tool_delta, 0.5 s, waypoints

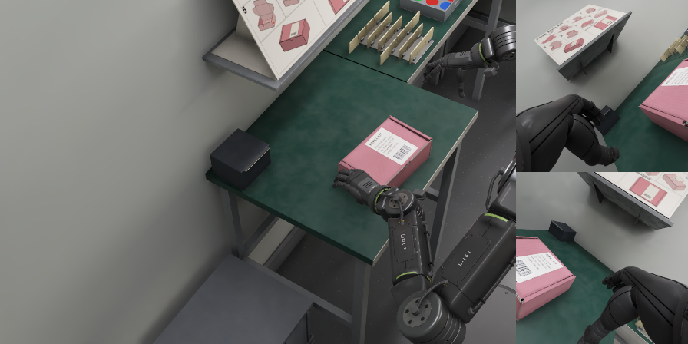R 388 1278 1355, -24 97 -7, -86 -18 47, 81, tips 12 -11 103, 18 89 104, 3 90 105, -11 90 102, -23 87 86. L 124 1288 1033, -30 87 40, 52 50 -69, 44, tips 13 -11 104, 17 -67 105, 3 -68 105, -10 -68 102, -23 -70 92. Base. Camera 2234, -6 76 65, 100 8 0

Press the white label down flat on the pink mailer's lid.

R499498499t500500500i500500500m500499500r500500500l500501499 L501502499500500500499t500500500i500500500m500500500r500500500l500500500 B500500500
